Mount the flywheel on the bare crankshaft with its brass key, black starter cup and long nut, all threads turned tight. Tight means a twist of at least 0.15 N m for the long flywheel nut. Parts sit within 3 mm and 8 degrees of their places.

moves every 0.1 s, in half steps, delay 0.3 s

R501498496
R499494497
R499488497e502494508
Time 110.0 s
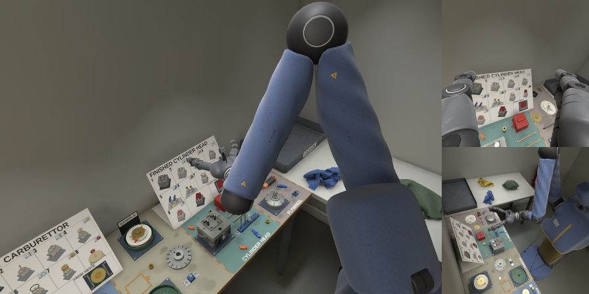C536 R486660454465522591593494537152t500408677i515590678m485590678e546539394

R501478496e498484506
R501468496e496474507
R501460496e499466509
R501454496e503460509
R499446497e513456509
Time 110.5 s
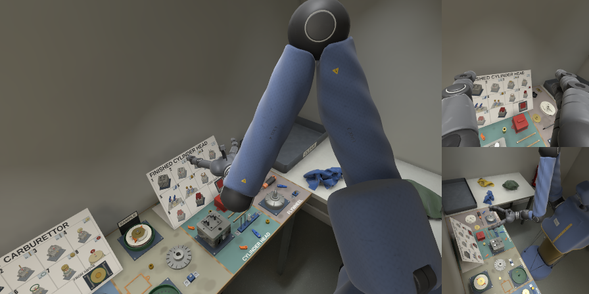C536 R486657454465522591593494537152t500408677i515590678m485590678e546536394

R499444497e515456510
R501448496e509458508
R501454496e502462508
R498456496e499462509
R498456496e500462507
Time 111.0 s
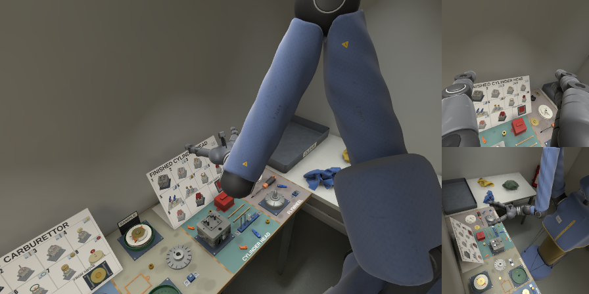C536 R486643454465522591593494537152t500408677i515590678m485590678e548524394

R501454496e503462507
R501456496e500462507
R501456496e499462509
R501454496e500462510
R501454496e503460509
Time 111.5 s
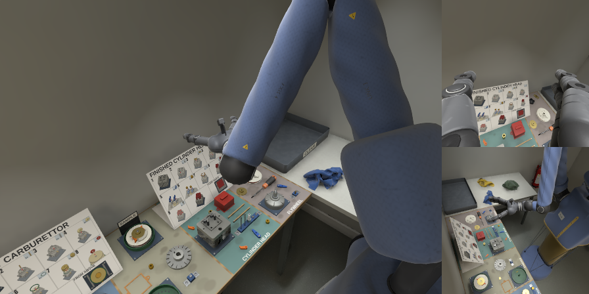C536 R486632454465522591593494537152t500408677i515590678m485590678e549512394

R501454496e502462508
R501454496e502462508
R499456497e502462508
R499456497e500462507
R499454494e500462507
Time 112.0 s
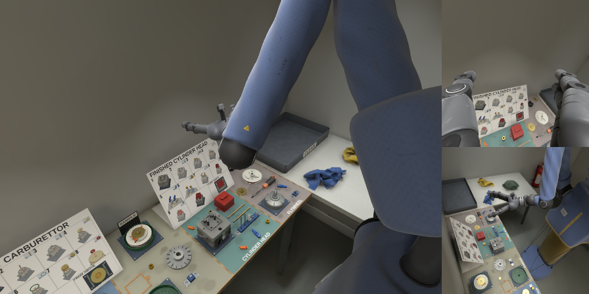C536 R486620454465522591593494537152t500408677i515590678m485590678e549501394

R499454494e502462508
R501458496e499464509
R501458496e497464508
R501458496e499462509
R501460496e496464509
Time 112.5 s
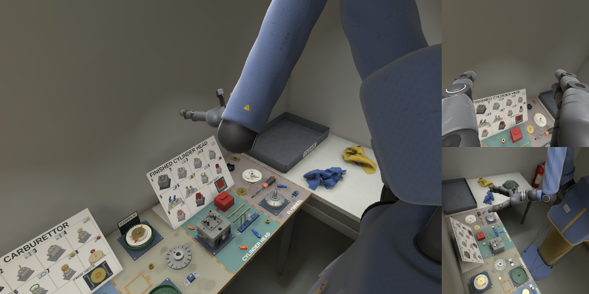C536 R486608454465522591593494537152t500408677i515590678m485590678e549489394

R501466496e487468508
R499474494e487478508
R499486494e494490508
hold
hold
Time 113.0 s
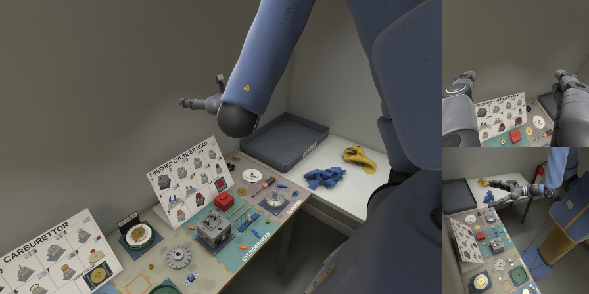C536 R486599454465522591593494537152t500408677i515590678m485590678e547478394

hold
B500500508
B500500522
R496496495 B499500537
B499500550
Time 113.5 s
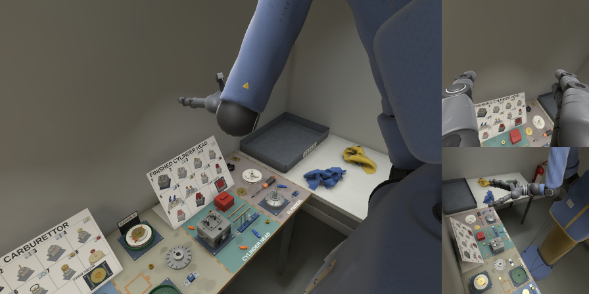C536 R486598453465523591593494538152t500408677i515590678m485590678e546477394

B500500561
B500501567
B499501568
B499500566
B499500559
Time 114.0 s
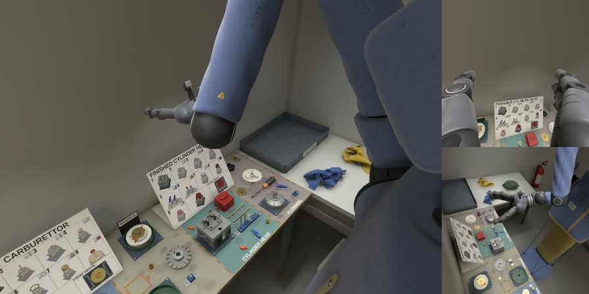C536 R457598436449522583584494553152t500408677i515590678m485590678e530477389

B499500547
B500500534
B500500518
hold
hold
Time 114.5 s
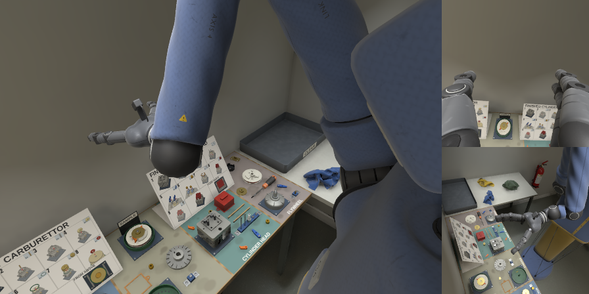C536 R428598409433522570571494570152t500408677i515590678m485590678e507476378

hold
hold
hold
R502520497496500499500t500505500i500495500m500495500e487506491
R506546499488502499500t500512500i500488500m500488500e471516493
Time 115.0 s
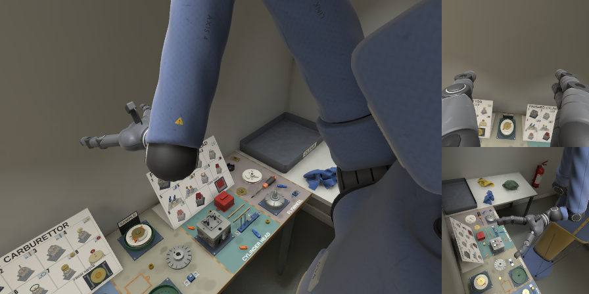C536 R426598407431522569570494571152t500408677i515590678m485590678e505477376

R508570498482504498500e459530521
R510590500476506496500t500510499i500490499m500490499e457542548
R511606502469508496500t500508499i500489499m500489499e463550576
R512610503465510495500t500507500i500489500m500489500e476552600
R513612502458512494500t500506500i500488500m500488500e490554619
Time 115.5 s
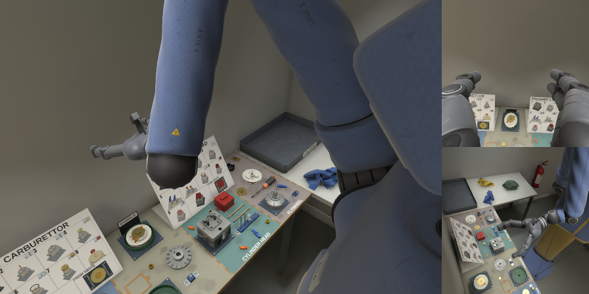C536 R427610407433530568571500570137t500419677i515579678m485579678e499479375

R514614500454514493500t500506500i500487500m500487500e504558633
R513612499454516493500t500507500i500488500m500488500e516564641
R512612501453520490500t500508500i500488500m500488500e524574647
R509612501452524489500t500509500i500488500m500488500e531580647
R509612504451524486500t500509500i500488500m500488500e535586637
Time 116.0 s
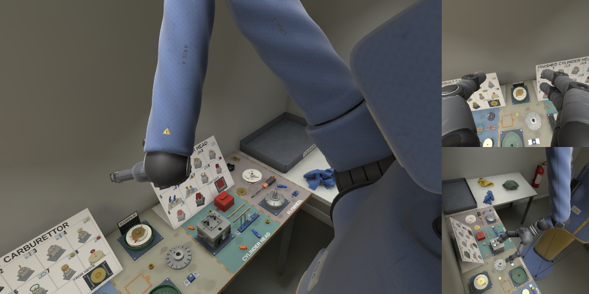C536 R430642408443556560580521557109t500430677i515561678m485561678e492493398

R511614502452526485500t500509500i500489500m500489500
R511612502455528484500t500509500i500495500m500495500
R509614504458532484500t500510500i500496500m500496500e519600597
R508614503459532482500t500510500e513598581
R506614502462532481500t500501500i500498500m500498500e505600571
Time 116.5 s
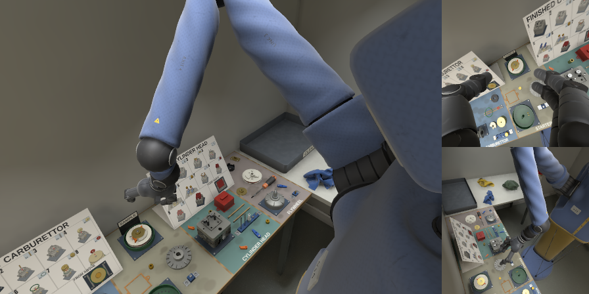C536 R433675409464584541593529524079t500443677i515545678m485545678e496514431

R508614503465530481500t500508499i500491499m500491499e498604559
R509616504470530480500t500505500i500499500m500499500e490602547
R508616506475528480500t500505500e486606539
R507608504478524483500t500502500e482598526
R506600502481522485500t500501500e482592519
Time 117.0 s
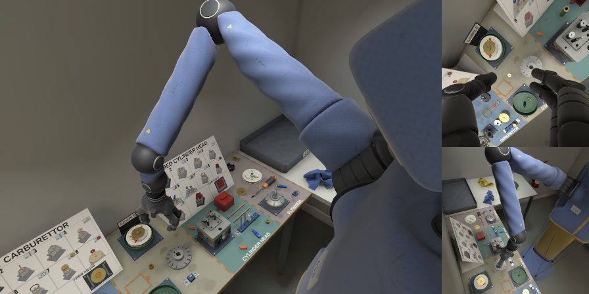C536 R436708410489598516598513486063t500453676i515539678m485539678e496540450

R504586498486516488500e499606530
R504570498491512492500e515612539
R504554501494508494500e518596531
R503538499495506497500e518574524
R502518497e509544511
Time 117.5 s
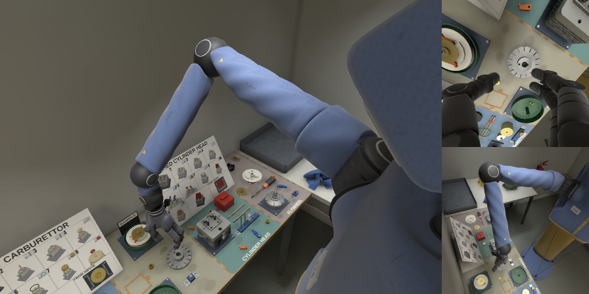C536 R438736411507600499594493466062t500457676i515541678m485541678e491567457

R501502496e504514505
Re498504499
hold
hold
hold
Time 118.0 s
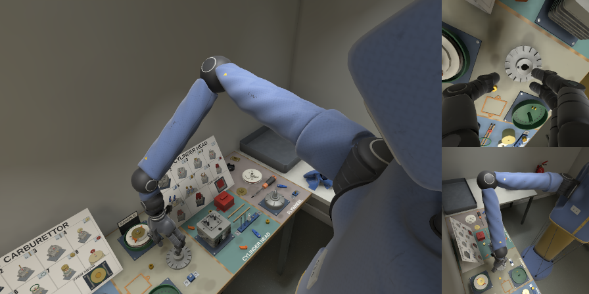C536 R438743411509599496592490462062t500457676i515541678m485541678e494583462

hold
R502496497
hold
R501494496
hold
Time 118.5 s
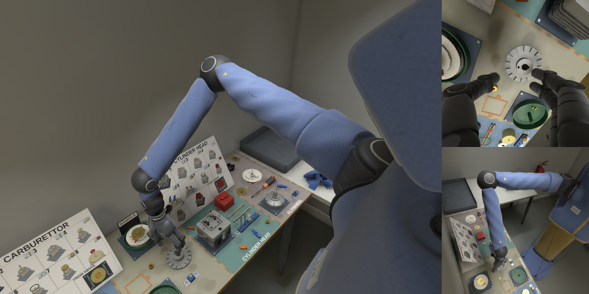C536 R438744411509600496592490462062t500457676i515541678m485541678e494582462

hold
hold
R513516499e512538511
R523534501e528560524
R527544504e529570522
R519540503e525568520
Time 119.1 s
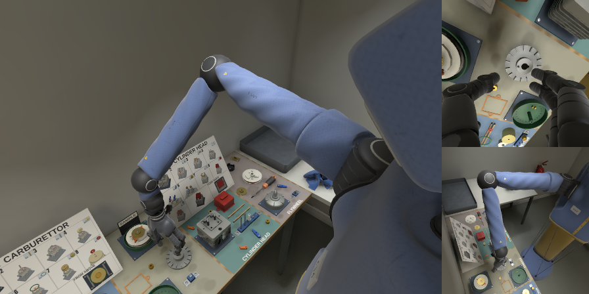C536 R438743411509600496592490462062t500457676i515541678m485541678e494582462

R514534500e518560512
R505522496e513544506
R503518495e509538504
R501512498e509532504
R502514497e508534503
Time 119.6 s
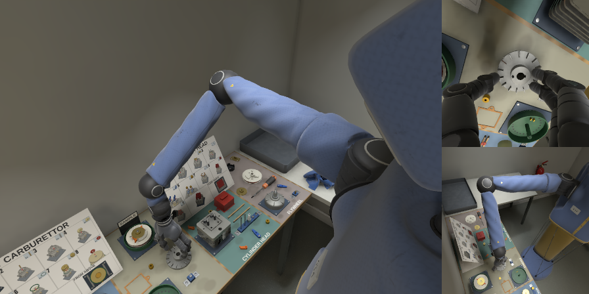C536 R443754412509599496592490462062t500457676i515541678m485541678e501598467

R501508498e506526502
R502508497e504522501
R504506498
hold
hold
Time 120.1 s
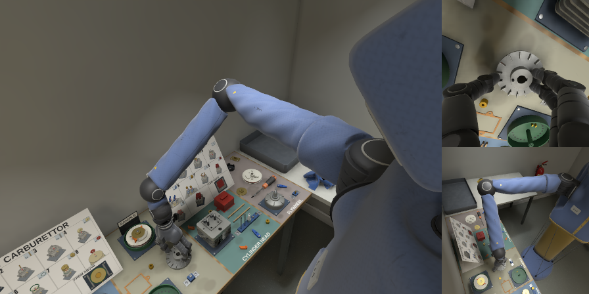C536 R443757412509600496592490462061t500457676i515541678m485541678e503605468

Rt500505500
hold
hold
Rt500505500
hold
hold
Rt500505500
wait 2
Rt500505499i500497500m500497500
Rt500513497i500491499m500491499
Rt500521494i500484497m500484497
Rt500523494i500483497m500483497
R502504497501500498500t500522494i500483497m500483497
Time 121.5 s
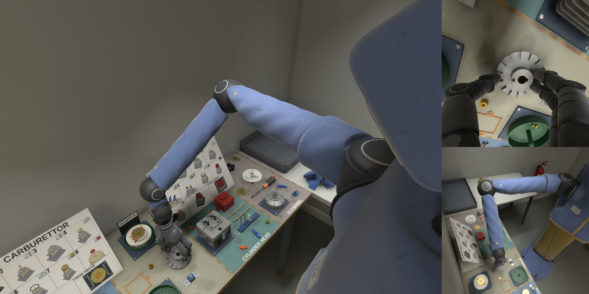C536 R443758412509600496592490462060t500459677i515542678m485542678e504606468

hold
hold
R504482498
R504460498
R505430503500496500500
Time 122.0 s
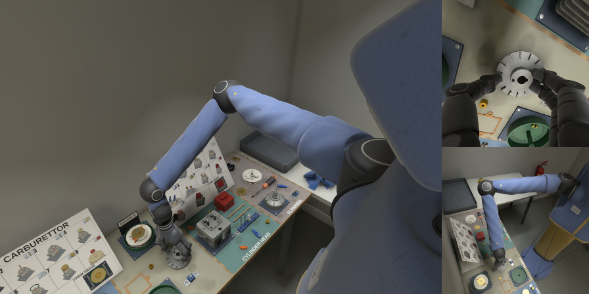C536 R443758412509600497592490462055t500462676i515540677m485539677e503606468

R509408511500490500500
R518400527500486500500e542434524
R527402545500484500500
R536412561500484500500
R543422568501482498500
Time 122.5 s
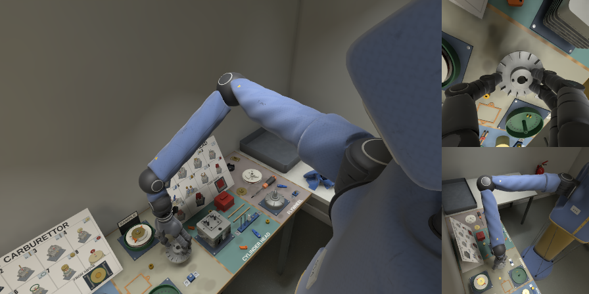C536 R444745414509600497593491466055t500461676i515540677m485539678e508599471

R550432572501478498500
R554440573500478500500e590468525
R562448573500476500500e594472522
R568452575501474498500e599482521
R574458572501474498500e603492519
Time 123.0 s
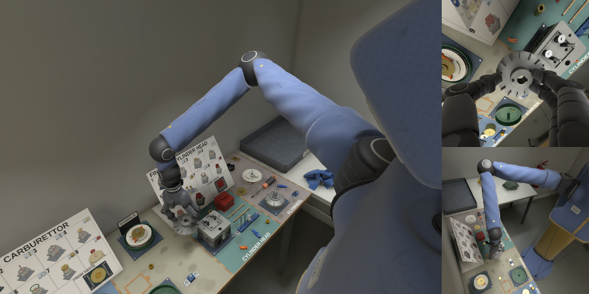C536 R454723431508600498598492482055t500461676i515539677m485539678e529584479

R578468570501474498500e605500516
R583474566503474499500e604506510
R588480562503474499500e609514506
R592482557501474498500
R595486552501474498500
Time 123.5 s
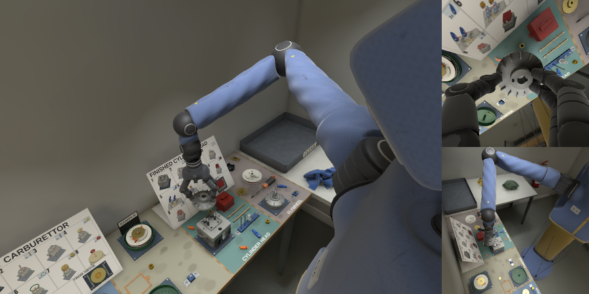C536 R473712452507600500600493506055t500461676i515539677m485539678e558580485

R600490546501472498500
R603492541503472499500
R603492533503474499500
R599492526502476497500
R564492512502486497500
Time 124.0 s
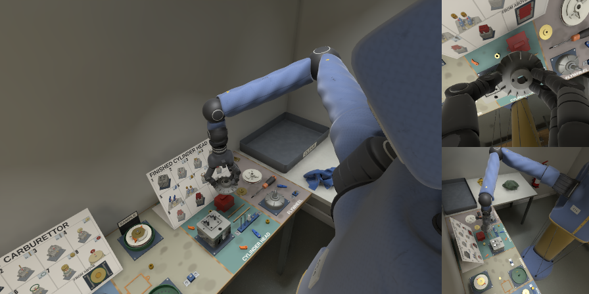C536 R499709468507600502595493532055t500461676i515539677m485539678e592587485

R523494501501494498500
R505496496
R505498496
R510496500
R512494501500498500500
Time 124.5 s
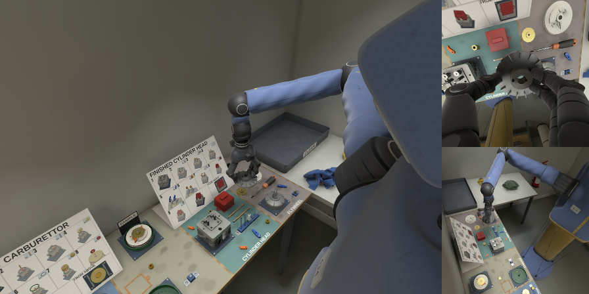C536 R519708474506600504588493548055t500461676i515539677m485539678e616597480

R513492499
R511492498501498498500e511502498
R508494498e508500498
R507496497500498500500e511502498
R508496498500498500500e514504497
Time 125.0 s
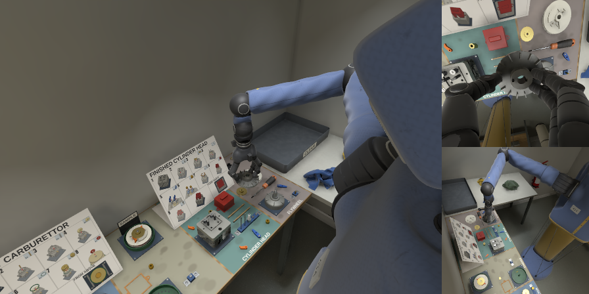C536 R521708474507600503587493549055t500461676i515539677m485539678e619599478

R511494498
R509494497500498500500
R509494497
R508494498501498498500
R508494498
